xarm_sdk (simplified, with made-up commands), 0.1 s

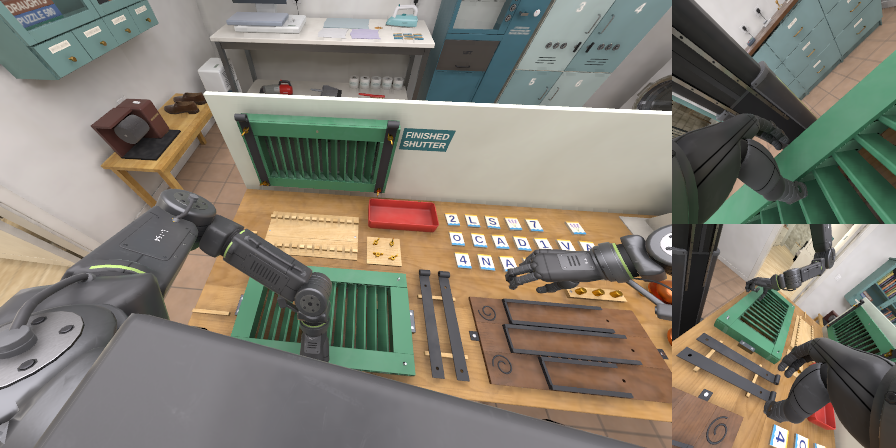R 369 -338 232, 0 0 -100, 4 100 0, 40, tips 13 13 104, 20 66 105, 5 66 105, -8 34 56, -18 33 50. L 163 85 47, 1 -3 -100, 99 14 0, 53, tips 13 -6 104, 20 -72 105, 6 -72 105, -8 -34 52, -18 -33 47. Base. Camera 123 14 689, 56 13 -82, 22 -98 0
right.set_servo_cartesian([369.1, -337.8, 232.3, 179.9, 0.0, 177.7])
right.set_gripper_position(426)
right.move_thumb(12.7, 12.7, 104.1)
right.move_index(19.6, 66.0, 105.0)
right.move_middle(5.3, 65.6, 105.3)
right.move_ring(-8.3, 33.7, 55.7)
right.move_little(-17.5, 32.6, 49.9)
left.set_servo_cartesian([163.1, 84.8, 47.0, 179.9, 2.0, 98.2])
left.set_gripper_position(561)
left.move_thumb(12.7, -6.1, 104.5)
left.move_index(20.1, -72.0, 105.5)
left.move_middle(5.7, -71.8, 105.1)
left.move_ring(-7.9, -33.8, 51.9)
left.move_little(-17.8, -32.7, 47.1)
base.move(0.0, 0.0, 0.0)

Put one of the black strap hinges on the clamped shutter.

right.set_servo_cartesian([369.0, -337.7, 232.4, 179.9, 0.0, 177.7])
right.set_gripper_position(427)
right.move_thumb(12.8, 12.6, 104.1)
right.move_middle(5.3, 65.8, 105.8)
right.move_ring(-8.3, 33.8, 56.0)
right.move_little(-17.3, 32.6, 49.8)
left.set_servo_cartesian([163.8, 84.9, 48.7, 179.9, 2.0, 98.2])
left.set_gripper_position(565)
left.move_thumb(12.8, -5.6, 104.5)
left.move_index(20.0, -72.3, 105.5)
left.move_middle(5.7, -71.6, 105.2)
left.move_ring(-8.0, -33.9, 52.5)
left.move_little(-17.4, -32.9, 49.3)
